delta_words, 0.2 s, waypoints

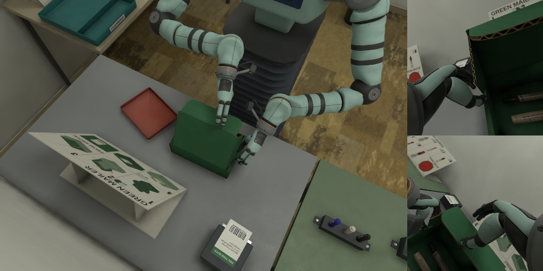R 55 764 458, -9 91 -40, -19 -41 -89, 55, tips 12 6 105, 18 74 105, 3 74 105. L 113 893 385, -51 85 -10, 18 22 96, 27, tips 15 -21 104, 18 -61 106, 4 -61 105. Base. Camera 983, -1 89 46, 100 1 0

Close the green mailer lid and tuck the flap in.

R down 4 tipright 1 open 2t500499500i500500500m500500500 L left 1 down 6 near 2 tipaway 0 open 8t493508501i499499500 B500500500
